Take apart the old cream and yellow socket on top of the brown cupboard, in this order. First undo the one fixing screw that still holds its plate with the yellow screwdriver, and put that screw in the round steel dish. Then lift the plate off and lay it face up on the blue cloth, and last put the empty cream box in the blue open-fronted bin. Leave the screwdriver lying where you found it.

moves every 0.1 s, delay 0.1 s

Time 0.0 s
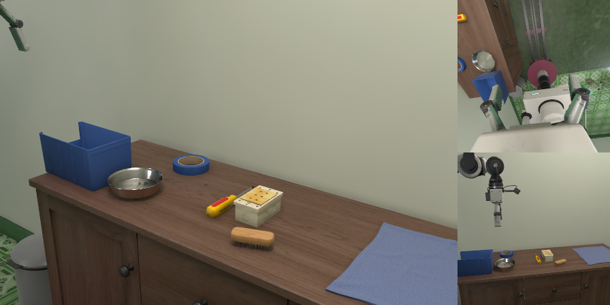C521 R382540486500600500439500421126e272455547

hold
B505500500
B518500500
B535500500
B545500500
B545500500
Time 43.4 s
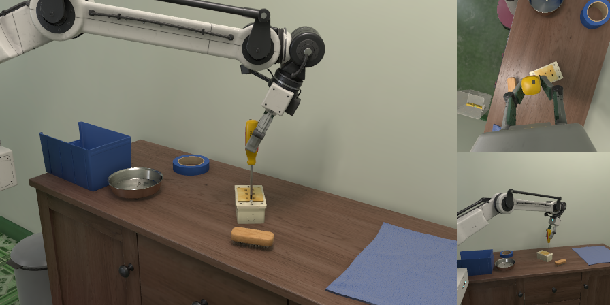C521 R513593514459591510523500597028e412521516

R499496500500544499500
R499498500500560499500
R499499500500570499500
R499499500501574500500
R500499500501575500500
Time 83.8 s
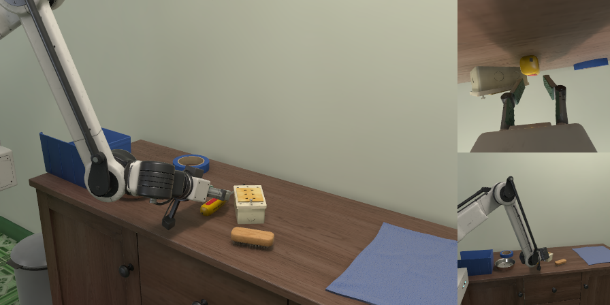C521 R492633530551546573418500558043e401505500

R516470487474486514495
R517472486471484514500
R518473485469484514497
R519479484468483512500
R520485483468482510496
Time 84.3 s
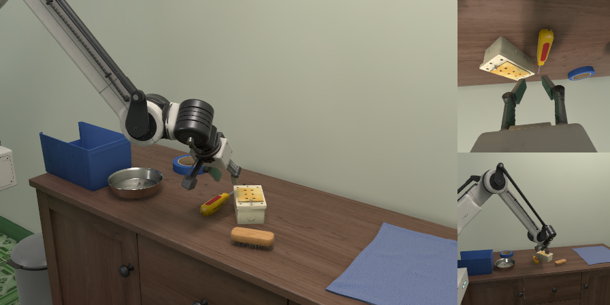C521 R498619525524578558408500539035e393492507

R522495481468481507500
R524502481469479505496
R525508481470480504500
R524510483473481502500
R519509486478485501500
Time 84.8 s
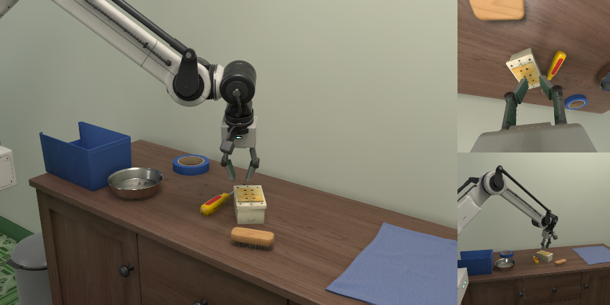C521 R507616517503598522401500512027e397496514

R514507490484488500500
R508504494490493499500
hold
hold
hold
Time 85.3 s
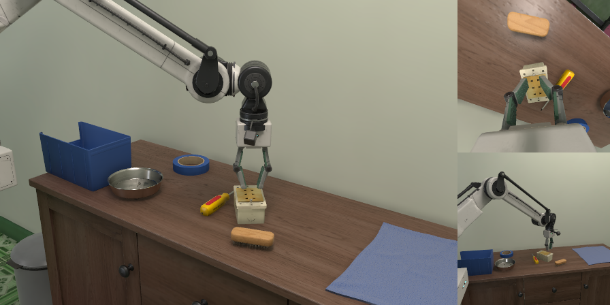C521 R512618513500600500400500496027e401501518

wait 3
R500501500
hold
hold
R500504500500500500497
R500508500500500500494
R500514500
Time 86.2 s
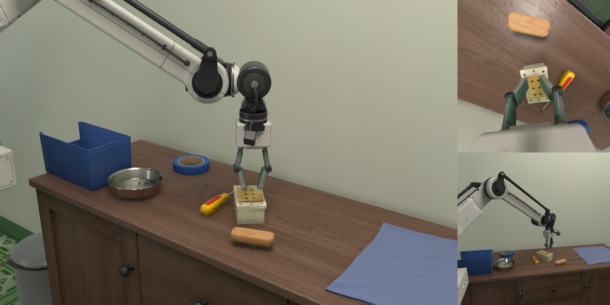C521 R512619513501600500400501496025e401501519

R500517501
R500518501
R500517501
R500513500
R500509500
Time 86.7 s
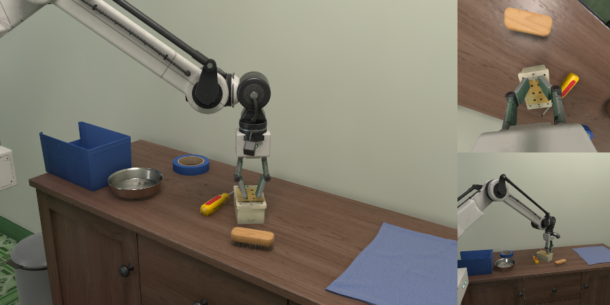C521 R512625513501600500400501496021e403504519

hold
hold
hold
R500500500500500500479
hold
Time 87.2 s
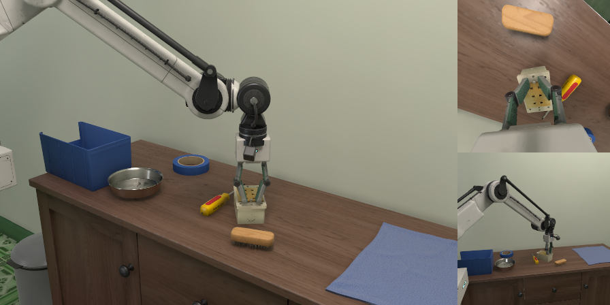C521 R512628513501600500400501496021e404505519

hold
hold
hold
hold
hold
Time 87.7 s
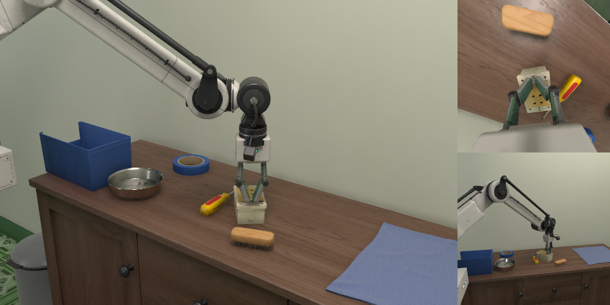C521 R512628513501600500400501496007e404505519

hold
R500499500
R500497500
R500495500
R500492500
R500491500
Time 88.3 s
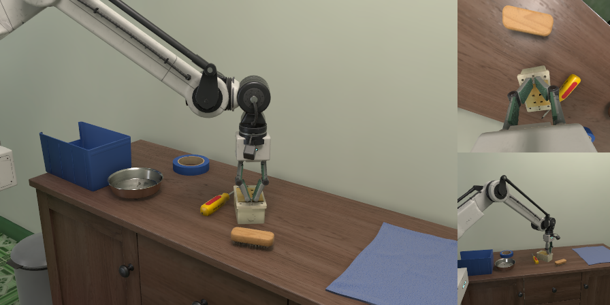C521 R512627513501600500400501496007e403505519

R500490500
R500492500
R500494500
hold
hold
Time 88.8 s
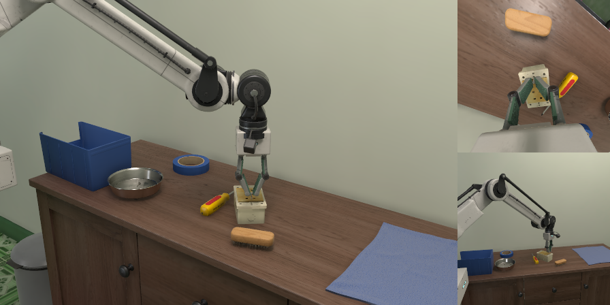C521 R512623513501600500400501496007e402503519

hold
R494497502
R487494505501500500500
R473491511503500501500
R461490517506500501500
R449493522509500501500
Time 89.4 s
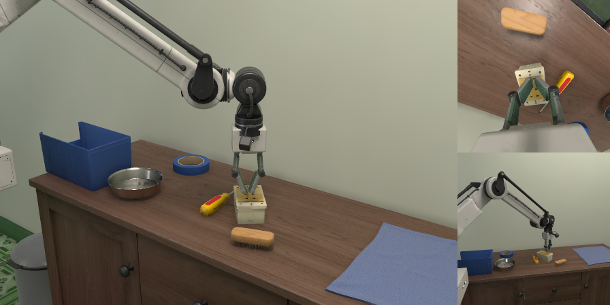C521 R509622515501600501400501496007e400499519

R442496525511500501500
R438499527513500501500
R437501527514500502500
R436502528514500502500
R436502527514500502500
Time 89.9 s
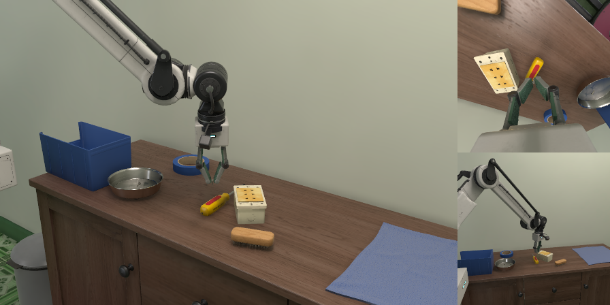C521 R486620525501599515400501496007e388485520

R436502528514500502500
R436501528514500502500
R437501528514500502500
R438502527514500501500
R440504526513499501500
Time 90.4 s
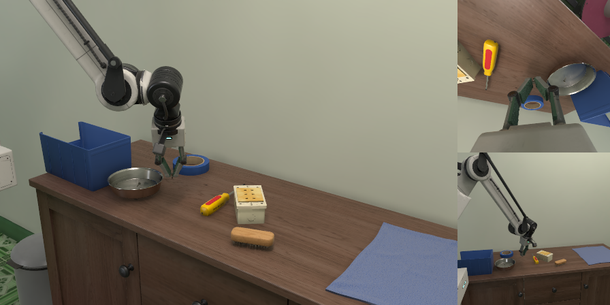C521 R460621537499594534400501496007e378477520

R445506523511499501500
R456507519
R469507513504500501500
R482505507502500501500
hold
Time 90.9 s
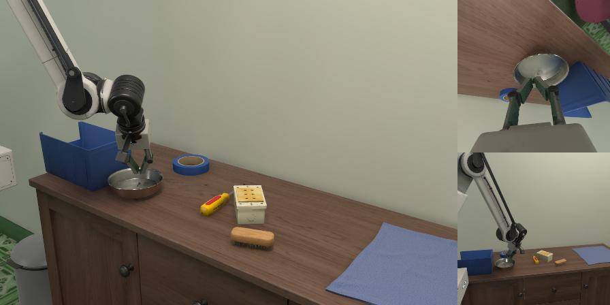C521 R439623546499589546400501496007e374473520

hold
hold
hold
R500504500
R500510500
R501518501
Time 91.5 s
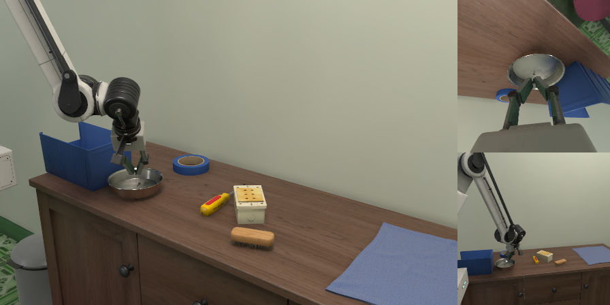C521 R437624547498588547400500496007e374473521

R501523500
R501524500
R500522500
R500516500
R500511500
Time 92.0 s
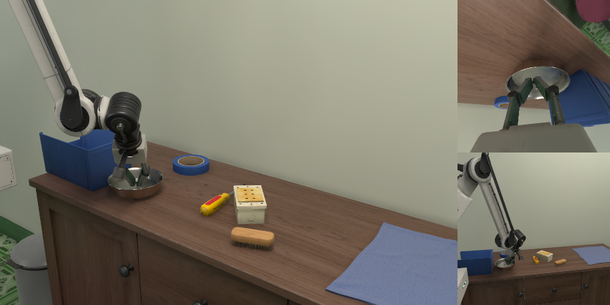C521 R438633547499588547400500496007e381479520

hold
R500503500500500500515
R500501500
hold
hold
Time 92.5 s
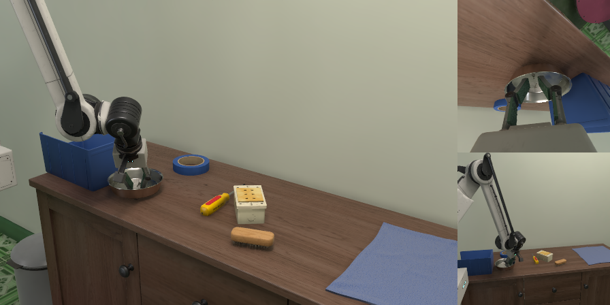C521 R438635547498588547400500496022e384481520

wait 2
R500494500
R501487500
R503477499499500500503
R507470498498500500511
R519469494495500500500
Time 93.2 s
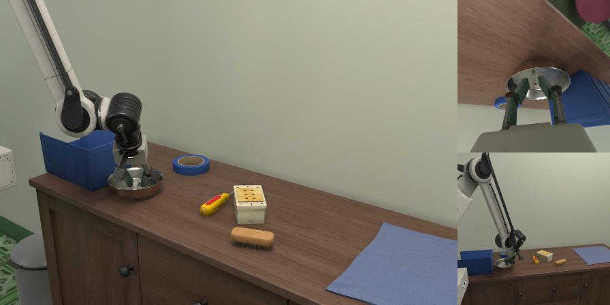C521 R438632547498588547400500496024e381479520

R532473491492500499514
R546481487488500499500
R556487484485500499519
R562491482483500499500
R565492481482500498519
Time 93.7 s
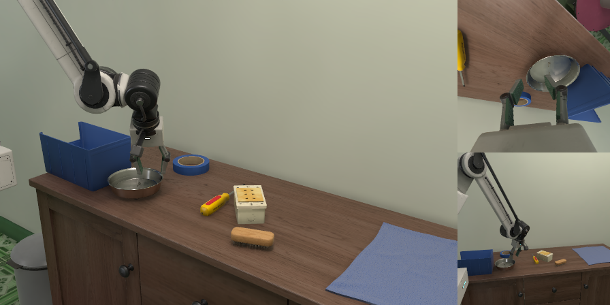C521 R449622544498593538400500496048e375474522

R565493480482500498500
R565493480482500498518
R566494481483500498500
R566495481485500498511
R565499481488500498500
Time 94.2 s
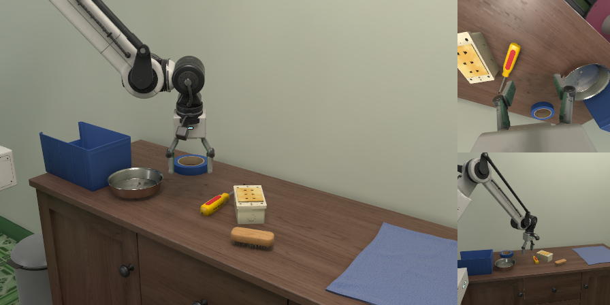C521 R475619535499599514400499496082e383481525

R564503481492500499504
R562507482495500499500
R558508484
R546507487
R533506491
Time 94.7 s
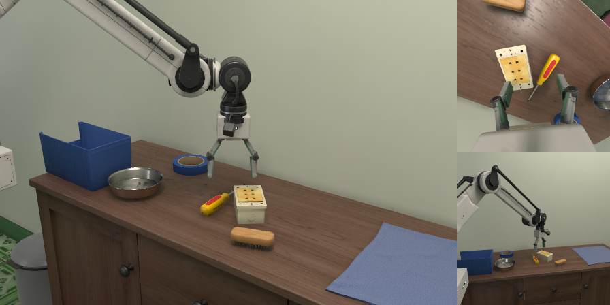C521 R501619527499600500400499495092e396495525

R519504495
R509502498500500499503
R503501499500500499503
hold
hold
